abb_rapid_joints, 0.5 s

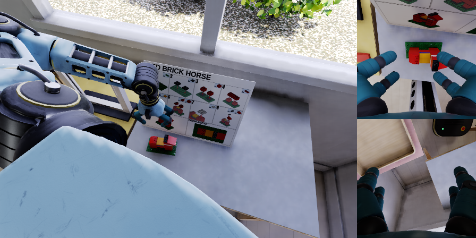R joints 55 128 -39 126 -60 94 99, 260 -440 449, 0 0 -100, 0 100 0, 112, tips 19 -66 131, 19 66 131, -19 66 131, -19 -66 131. L joints 50 90 -84 135 -116 67 -8, 289 316 158, 0 1 -100, 51 -86 -1, 56, tips 19 36 118, 19 -36 119, -19 -36 118, -19 35 119. Torso joints 818. Base. Head 40 60. Camera 103 43 721, 38 32 -87, 64 -77 0
T_ROB_R: MoveAbsJ [54.9,128.1,-38.9,126.4,-60.2,94.2,99.0], vmax, fine, tool0;
T_ROB_R: g_MoveTo 111.7;
T_ROB_R: Set_thumb [18.6,-65.9,131.1];
T_ROB_R: Set_index [18.6,65.8,131.2];
T_ROB_R: Set_middle [-18.6,65.8,131.2];
T_ROB_R: Set_ring [-18.6,-65.8,131.2];
T_ROB_L: MoveAbsJ [49.6,89.8,-83.7,135.1,-116.0,67.3,-8.3], vmax, fine, tool0;
T_ROB_L: g_MoveTo 55.7;
T_ROB_L: Set_thumb [18.6,35.9,118.4];
T_ROB_L: Set_index [18.6,-35.9,119.2];
T_ROB_L: Set_middle [-18.6,-35.7,118.4];
T_ROB_L: Set_ring [-18.6,35.4,118.5];
Set_torso [818.1];
Set_base [0.0,0.0,0.0];
Set_head [40.0,60.1];

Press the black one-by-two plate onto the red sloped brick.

T_ROB_R: MoveAbsJ [54.8,128.0,-38.7,126.3,-60.2,94.3,99.0], vmax, fine, tool0;
T_ROB_R: Set_thumb [18.6,-65.8,131.2];
T_ROB_R: Set_index [18.6,65.7,131.2];
T_ROB_R: Set_middle [-18.6,65.7,131.2];
T_ROB_R: Set_ring [-18.6,-65.7,131.2];
T_ROB_L: MoveAbsJ [55.3,110.7,-84.1,134.6,-101.4,62.8,-31.6], vmax, fine, tool0;
T_ROB_L: g_MoveTo 56.6;
T_ROB_L: Set_thumb [18.6,36.5,118.4];
T_ROB_L: Set_index [18.6,-36.5,119.1];
T_ROB_L: Set_middle [-18.6,-36.5,118.6];
T_ROB_L: Set_ring [-18.6,36.2,118.7];
Set_base [0.1,-0.1,0.0];
